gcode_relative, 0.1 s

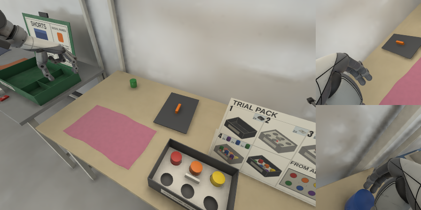R 539 -802 64, 0 1 -100, 0 -100 -1, 50, tips 13 18 134, 26 84 136, 7 84 135, -11 43 71. L 633 347 366, 0 0 -100, -71 71 0, 68, tips 12 -9 134, 26 -93 136, 6 -93 136, -11 -43 72. Base. Head -1 44. Camera 138 -3 666, 72 -2 -69, -2 -100 0

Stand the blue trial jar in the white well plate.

T1 G91 G1 X0.0 Y-0.1 Z-0.3 A0.0 B0.0 C0.0 S27.0
T1 M100 (thumb) 0.3 1.2 0.0
